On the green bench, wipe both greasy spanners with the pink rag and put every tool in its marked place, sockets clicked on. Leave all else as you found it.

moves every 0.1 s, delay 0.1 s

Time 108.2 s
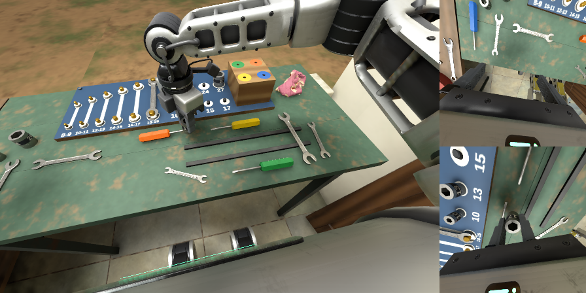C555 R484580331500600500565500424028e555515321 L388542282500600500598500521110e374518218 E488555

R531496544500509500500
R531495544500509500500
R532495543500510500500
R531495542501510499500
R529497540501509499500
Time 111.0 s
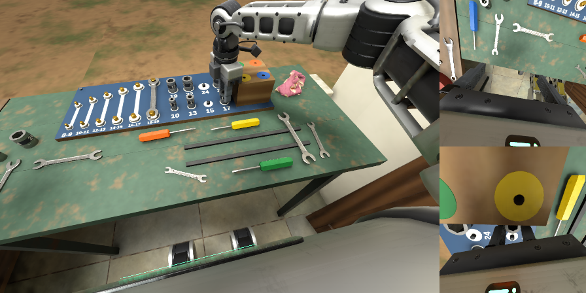C555 R507586364500600500544500410028e564521321 L388542282500600500598500521110e373518219 E488555

R499499499
R499496499
hold
hold
hold
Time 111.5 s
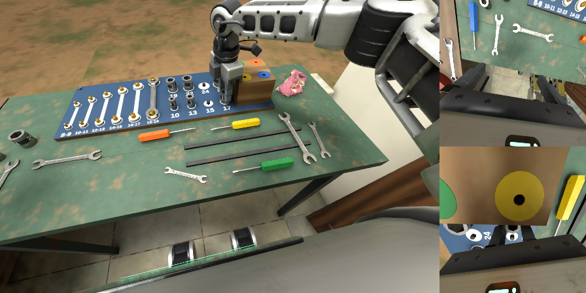C555 R507585363500600500544500410028e565520320 L388541282500600500598500521110e374518218 E488555

R499496500500499501517
hold
hold
hold
R501500500
R500491500
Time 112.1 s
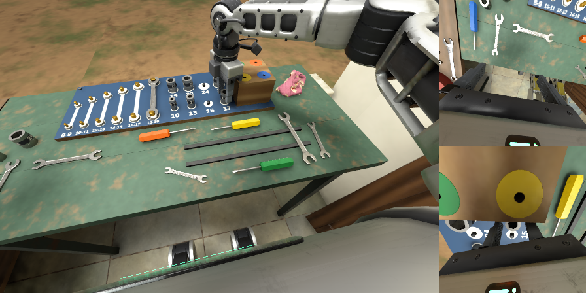C555 R507584363500600500545500411045e565520320 L388542282500600500598500521110e374518218 E488555

R500479499e501486499
R502467496500501501500
R505462489499501502500
R511472475498502506500
R517487460498504510503
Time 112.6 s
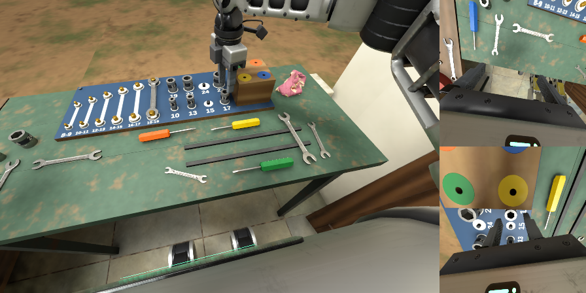C555 R508570360497600499544501410045e572512319 L388542282500600500598500521110e374518218 E488555

R521500452497505512500
R522506450496505513505
R522510450495505514500
R523511450495505515500
R524512451494505515500e552514459
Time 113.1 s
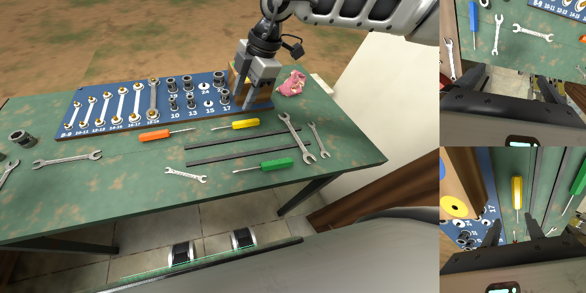C555 R520571334474596495535505407050e603518305 L388542282500600500598500521110e374518218 E488555

R524512452494505516503e549513452
R524512456493505517500e545513446
R524512460493505518500
R523511465492505518500
R521510470492505516500
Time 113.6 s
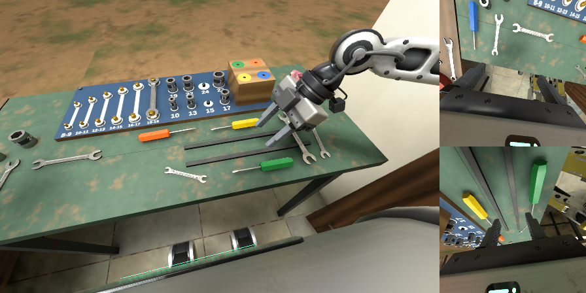C555 R532577311445583489525504403053e625524276 L388542282500600500598500521110e374518218 E488555

R517508478494504513500
R512506486496503509500
R506503493
R502501498499500501500
hold
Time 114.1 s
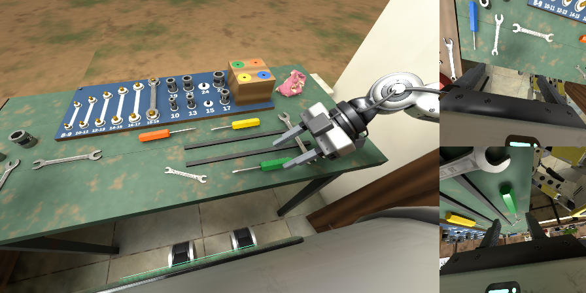C555 R539580302430571487519500402053e629523263 L388542282500600500598500521110e374518218 E488555

hold
hold
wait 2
R500501500
hold
hold
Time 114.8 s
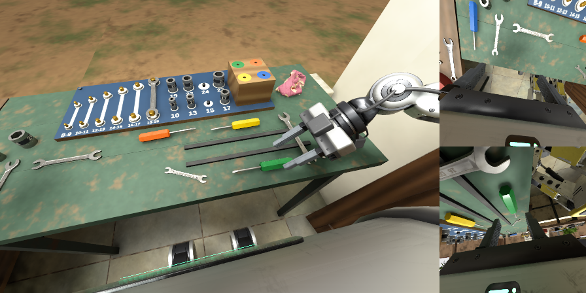C555 R539580302430571487519500402053e629523263 L388542282500600500598500521110e374518218 E488555

hold
R500506500
R500513500
R500520499500499500500
R500523499
R500519500
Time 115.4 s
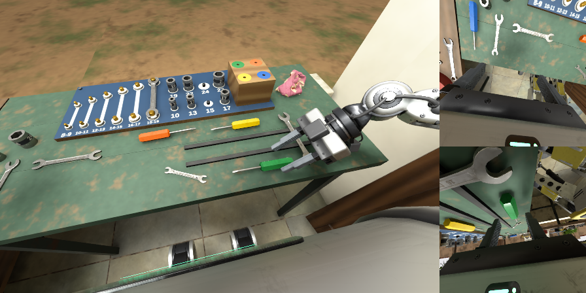C555 R539586302431571486520500402053e629524266 L388542282500600500598500521110e374518218 E488555

R500511500
R500505500
hold
hold
R500500500500500500460
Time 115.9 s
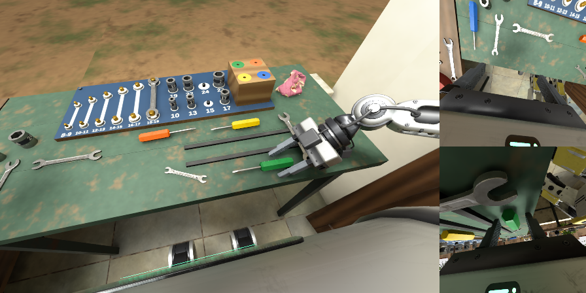C555 R539591302431571486520500402053e628525267 L388542282500600500598500521110e374518218 E488555

R500500500500500500460
R500500500500500500460
hold
R500498500
R500490500
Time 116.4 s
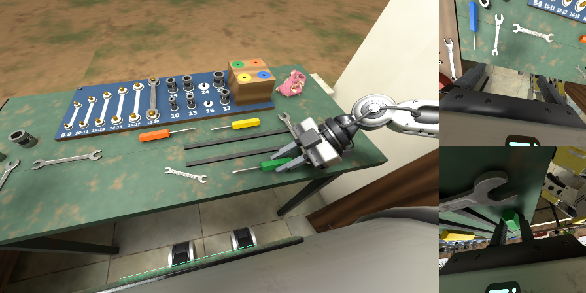C555 R539591302431571486520500402025e628525267 L388542282500600500598500521110e374518218 E488555

R499479501
R498468505502499498500
R497461510503499495500
R495464519506498490500
R493471528509497487500
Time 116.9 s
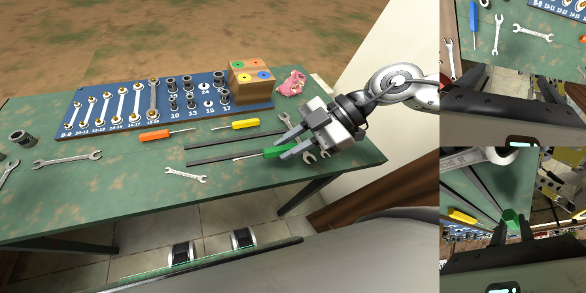C555 R538574307437577489522503402025e628523268 L388541282500600500598500521110e374518218 E488555

R491477533510496485500
R491480533510496484500e481490543 Le500501500
R491481533510496484500
R492481533510496485500
R492481533510496485500
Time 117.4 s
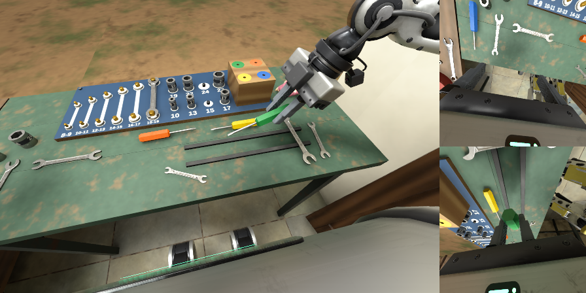C555 R533563324462592500532513406025e617518290 L388542282500600500598500521110e374518218 E488555

R492481533510496484500
R492480533510496484500
R492479533510496484500
R492479533509496484500e465478524
R492479533508496483500e463477521
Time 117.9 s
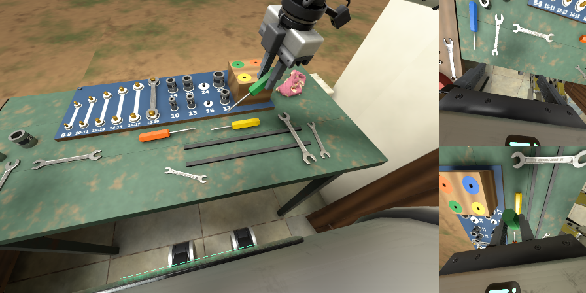C555 R529552342490598515543518412025e600509306 L388542282500600500598500521110e374518218 E488555

R492479533508496483500e462479518
R492479533508496483500e462481515
R492479533508496483500e461481512
R492478533508496483500
R492477533508496483500
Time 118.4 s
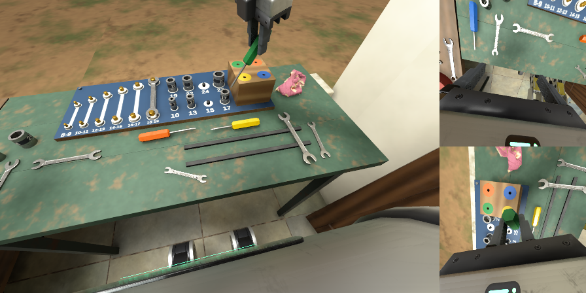C555 R525541360520594529555514418025e579498313 L388541282500600500598500521110e374518219 E488555

R492478533507496483500
R492478533507496482500
R492478533507496482500
R491481532507495483500
R492487530506496484500
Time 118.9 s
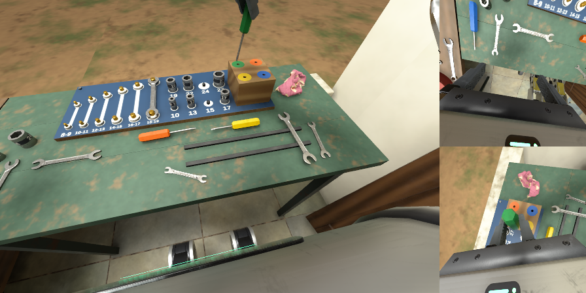C555 R520529378545579542564504423025e555493315 L388541282500600500598500521110e374518219 E488555

R494503522505497489500
R497518513503498494500
R500524506
R500521502
R500512500500500500500
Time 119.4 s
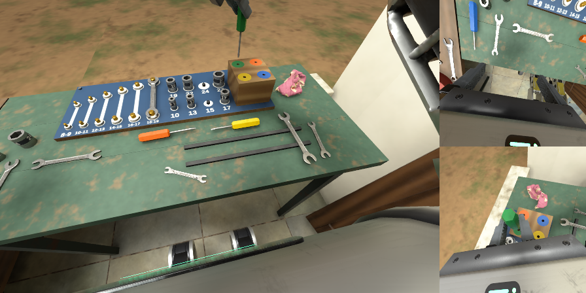C555 R519536384553571547566500425025e548497316 L388541282500600500598500521110e374518219 E488555

R500504499
hold
hold
R500502500
R500505500
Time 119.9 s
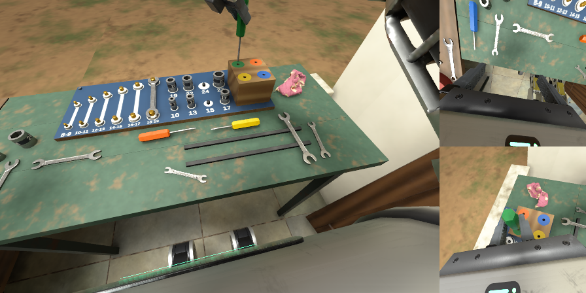C555 R519537384553571547566500425025e549498316 L388541282500600500598500521110e374518219 E488555

R500506500
R500506500
R500506500
R500506500
hold
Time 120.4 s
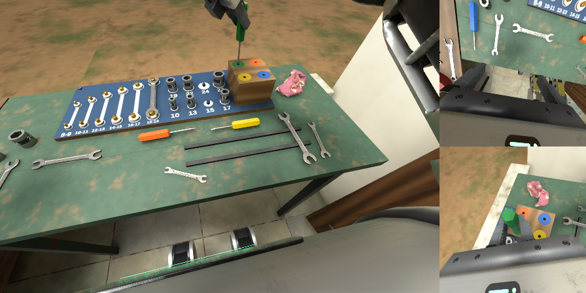C555 R519540384553571547566500425025e549499317 L388541282500600500598500521110e374518219 E488555

hold
hold
R500507500
R500516500
R500524500
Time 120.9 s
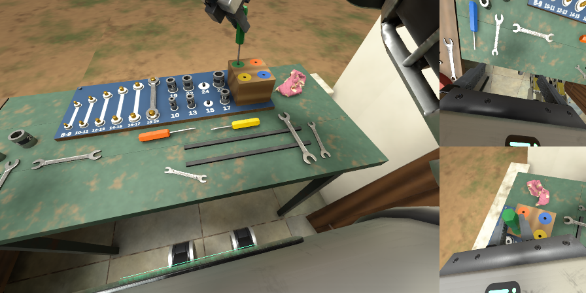C555 R519544384553571547566500425025e549501317 L388541282500600500598500521110e374518219 E488555

R500527500
R500527500
R500523500
R500516500
R500510500500500500517
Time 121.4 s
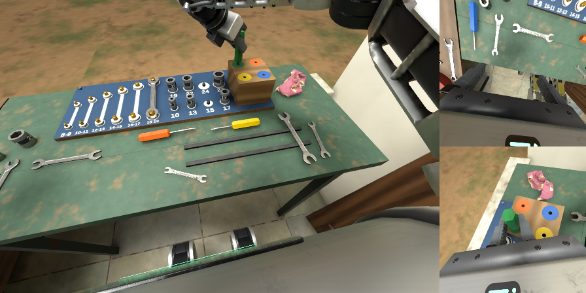C555 R519556384553571547566500425025e549506319 L388541282500600500598500521110e374518219 E488555

R500504500
R500501500
hold
R500499500
R500491500
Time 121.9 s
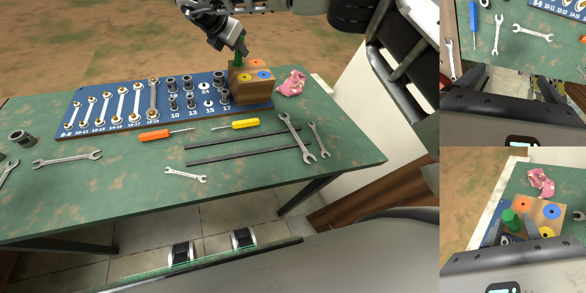C555 R519558384553571547566500425042e549507319 L388541282500600500598500521110e374518219 E488555

R499481498
R492474492499501502500
R484474485498503504503
R473490475497506506500
R465509468496508507504
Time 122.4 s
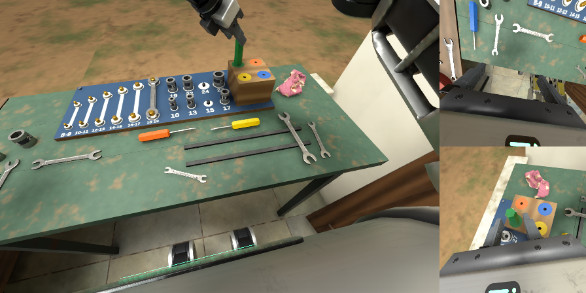C555 R512547378551575543563502422045e546502317 L388541282500600500598500521110e374518219 E488555

R462519465496508508500
R462520465496508508500
R462519464495508508500e476504495
R462520464495508508500e475503494
R461519465496509508503
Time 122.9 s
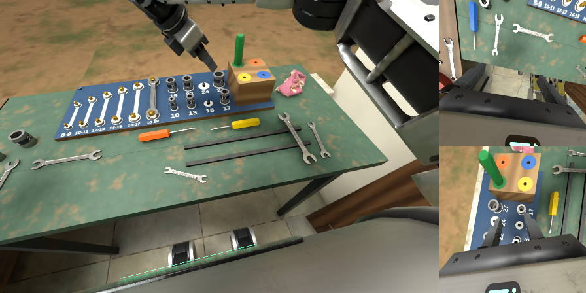C555 R492558359545585529550503413046e534505315 L388541282500600500598500521110e374518219 E488555

R461520465495509508500
R461519465495508509500
R462519465496508509500
R462519465496508509500
R461519465495508508503
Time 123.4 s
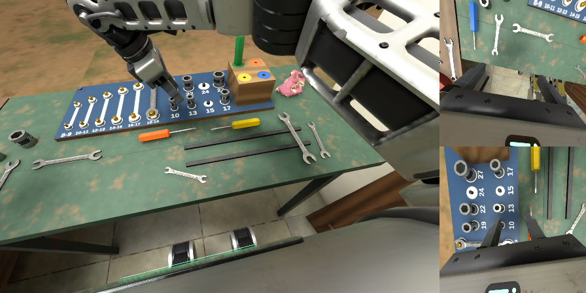C555 R471568340534593515535503406049e521512311 L388542282500600500598500521110e374518218 E488555

R461520465495508508500
R464520468496507508500
R476520479498504506500
R490519491499502503500
R497512498
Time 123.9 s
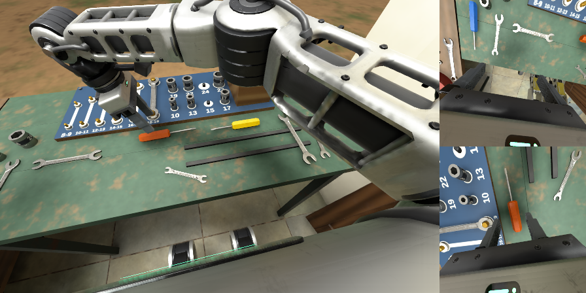C555 R456579326525597507525500403052e512520306 L388542282500600500598500521110e374518219 E488555

R500504500
R500500500
hold
R500501500
R500507500
R501515500
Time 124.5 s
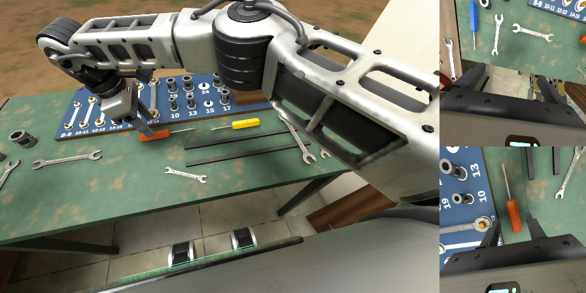C555 R456581326525597507525500403052e512521306 L388542282500600500598500521110e374518219 E488555

R501522500
R501525500
R500520500500501500500
R501513500
hold
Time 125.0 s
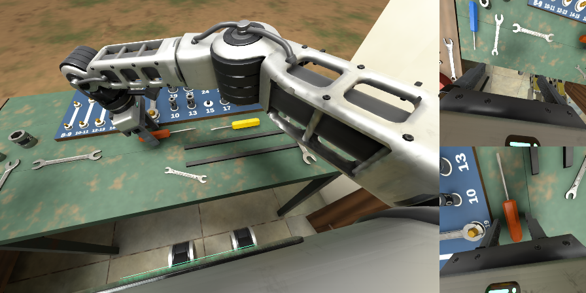C555 R456591326525597506524500403052e512526306 L388542282500600500598500521110e374518218 E488555

R500501500
hold
R499500500500500500460
R500500500500500500460
R500500500500500500465
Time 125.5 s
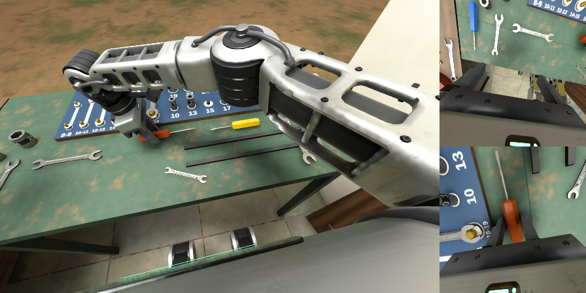C555 R456592326525597506524500403026e511527306 L388542282500600500598500521110e374518218 E488555

hold
R500495500
R500485499
R500472500
R500462500
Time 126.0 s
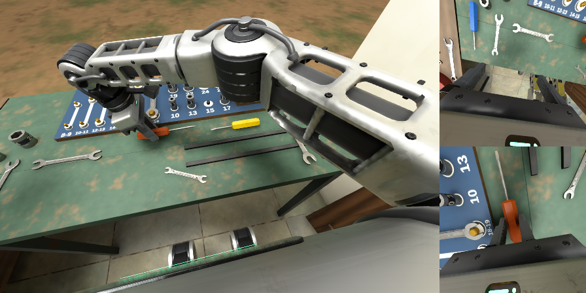C555 R456586326525597506524500403025e512523306 L388542282500600500598500521110e374518218 E488555

R501456500
R502454500
R506455505501501502500
R515459511502502507500
R525467519503503511500
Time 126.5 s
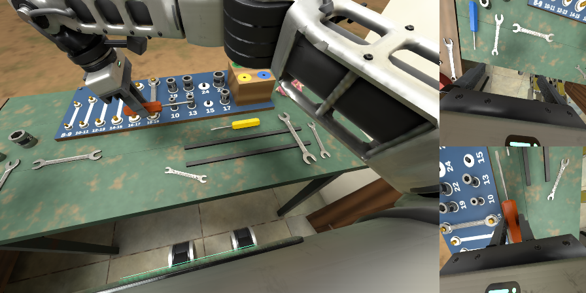C555 R459562328520598508523503403025e519510309 L388542282500600500598500521110e374518219 E488555

R533477525503504515500
R536485527503505517500
R536488528504506518500
R535488527504506518500
R534488526503505518500
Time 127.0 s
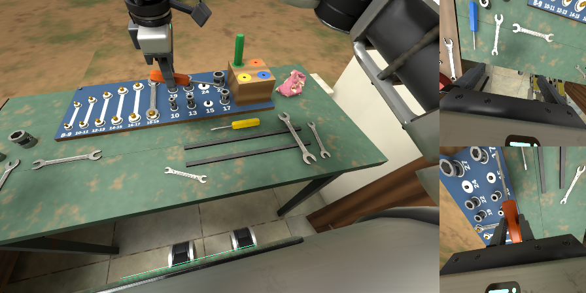C555 R477553342490598515511516402025e553508319 L388542282500600500598500521110e374518218 E488555

R533488525502505518500
R532488525502505518500
R532487524502505518500
R531488524502505519500
R530488524501505519500
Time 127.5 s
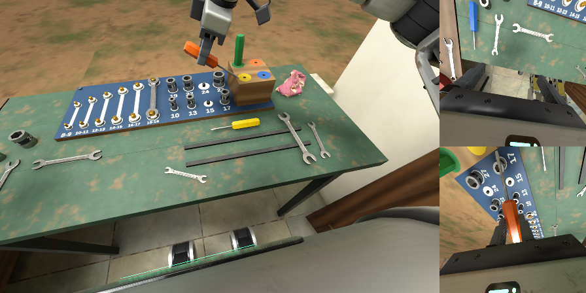C555 R495546356459589521495521402025e581514316 L388542282500600500598500521110e374518218 E488555

R529488523501505519500
R529487523501504519500
R528487523501504519500
R528487524500504519500
R527487524499504519500
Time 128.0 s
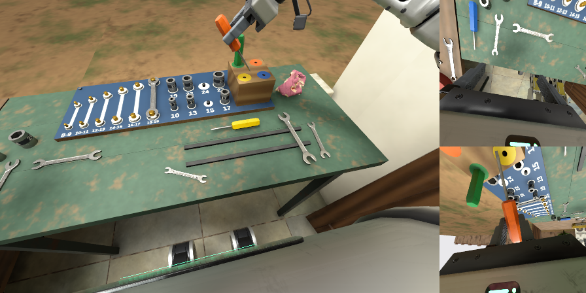C555 R510539368433569526480517404025e599523308 L388542282500600500598500521110e374518218 E488555

R527487524499503519500
R526487523500503519500
R526487523500502519500
R526487523499502519500
R524491523498502518500
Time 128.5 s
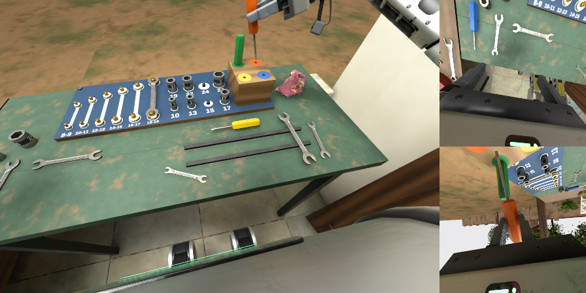C555 R525532381414542529471507405025e604530304 L388542282500600500598500521110e374518218 E488555

R522497521499502517500
R516505515499501513500
R508513507
R501514502
R499508500
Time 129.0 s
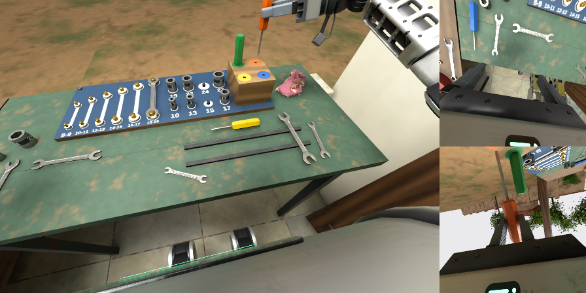C555 R532535387408526530469500405025e603537303 L388542282500600500598500521110e374518218 E488555

hold
hold
R500502500
R500505500
R499506500
R499506500
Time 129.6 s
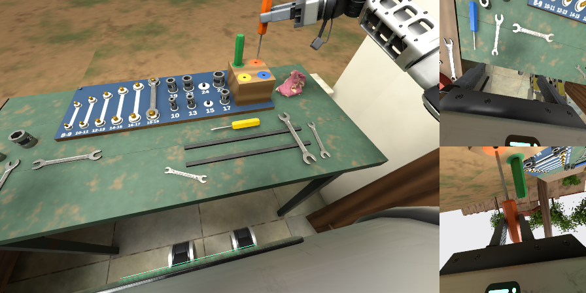C555 R532537387408526530469500405025e602538303 L388542282500600500598500521110e374518218 E488555

R500506500
R500505500
R500503500
hold
hold
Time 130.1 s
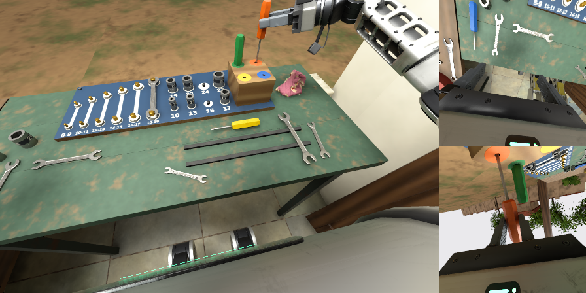C555 R532540387408526530469500405025e602538303 L388542282500600500598500521110e374518218 E488555

hold
R500508500
R500517500
R500525500
R500528500
R500528500
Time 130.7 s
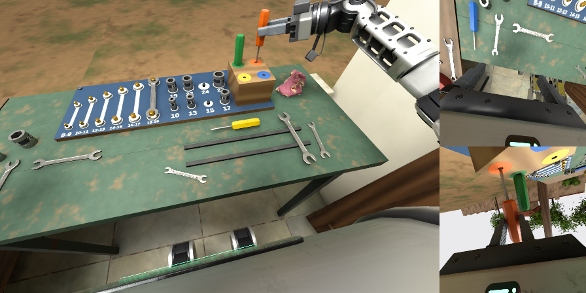C555 R532548387408527530469500405025e602543302 L388542282500600500598500521110e374518218 E488555

R500524501
R500517500
R500511500500500500517
R500506500
hold
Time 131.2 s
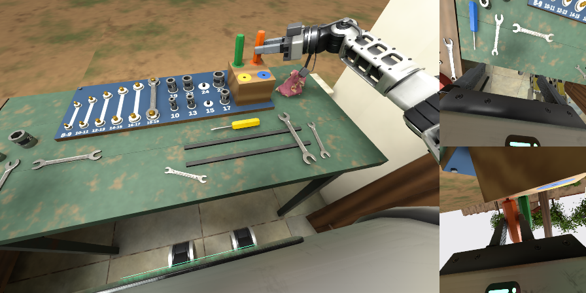C555 R532557387408526530469500405043e601546301 L388542282500600500598500521110e374518218 E488555

hold
R500498500
R500491500e503493500
R500481500
R500469499
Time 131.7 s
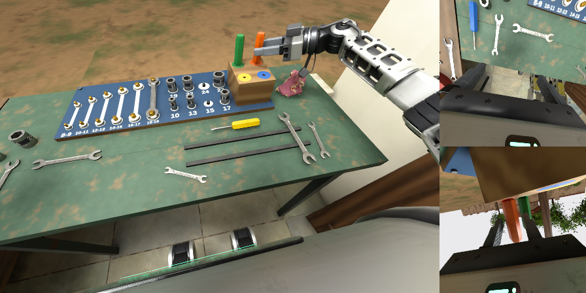C555 R531555387408526530469500405042e602544302 L388542282500600500598500521110e374518218 E488555

R500463498
R500463489500499498500
R499471478500497495503
R498491464500494491500
R497511455500492489503
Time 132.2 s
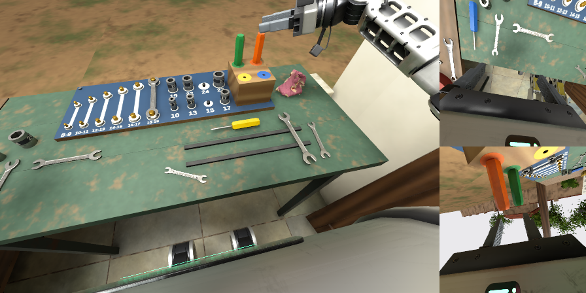C555 R531538381409531527472502404045e608536299 L388541282500600500598500521110e374518219 E488555

R497523452500491488500
R496527452500490488503
R494529453499489487500
R493530456499488487500
R492530461499487488500
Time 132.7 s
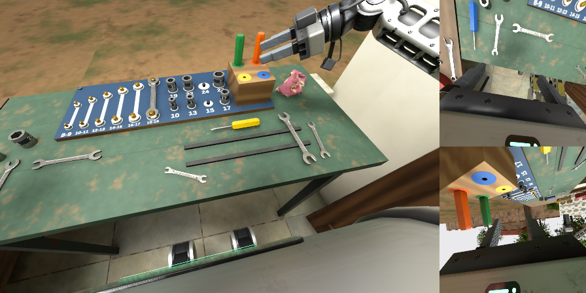C555 R529551355415552512490506401051e616534290 L388541282500600500598500521110e374518219 E488555

R491530466498487488500
R490531472498486488500e493501509
R489531478498486489500
R491533484498488492500
R494535490498492494500
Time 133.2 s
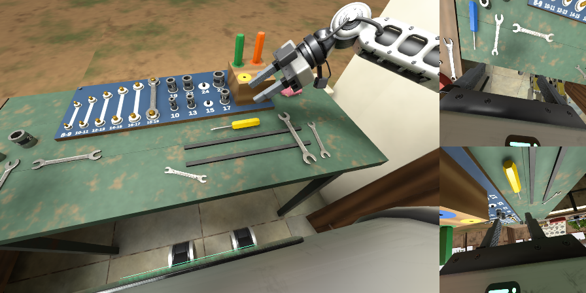C555 R523568340428568490515502401051e613536294 L388541282500600500598500521110e374518219 E488555

R497531495
R499523498
R500513500500500500500
hold
R500500500
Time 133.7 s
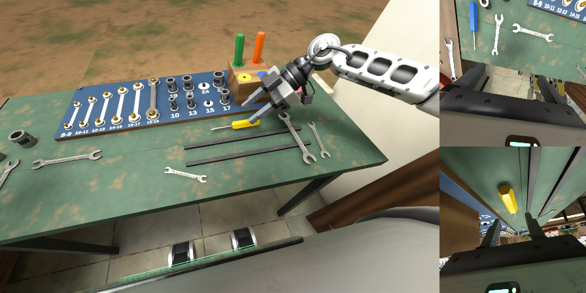C555 R522580338431571486520500402051e611540294 L388541282500600500598500521110e374518219 E488555

hold
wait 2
R500506500
R500513499500499500496
R500521499
R500523500
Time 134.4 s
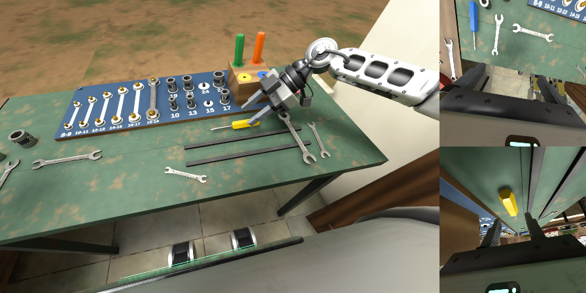C555 R522584337431571485521500402047e611541294 L388541282500600500598500521110e374518219 E488555

R500518500
R500511500
hold
hold
R500500500500500500460
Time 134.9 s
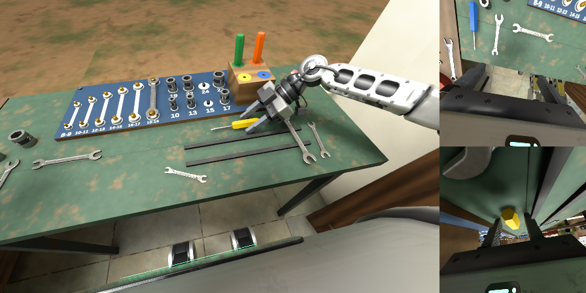C555 R522591337431571485521500402047e610543294 L388541282500600500598500521110e374518219 E488555

R500500500500500500460
R501500500500500500473
hold
R500498500
R500490500501499499500
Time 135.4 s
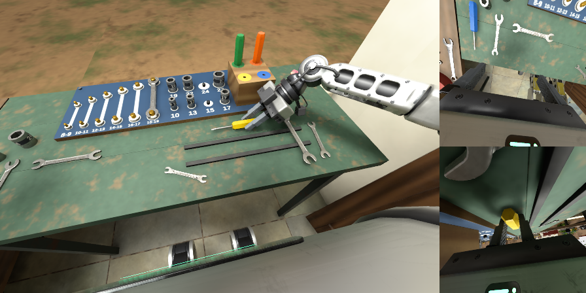C555 R522590337431571485521500402025e610543294 L388541282500600500598500521110e374518219 E488555

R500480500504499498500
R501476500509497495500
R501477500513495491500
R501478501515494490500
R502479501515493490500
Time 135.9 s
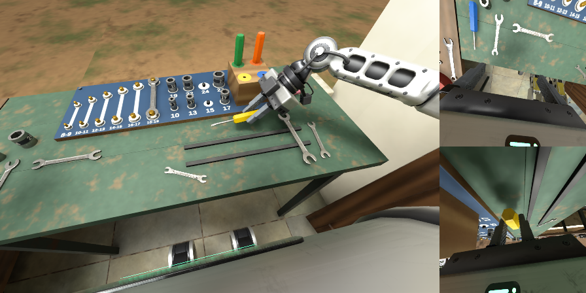C555 R523580337439579492527512405025e611537295 L388541282500600500598500521110e374518219 E488555

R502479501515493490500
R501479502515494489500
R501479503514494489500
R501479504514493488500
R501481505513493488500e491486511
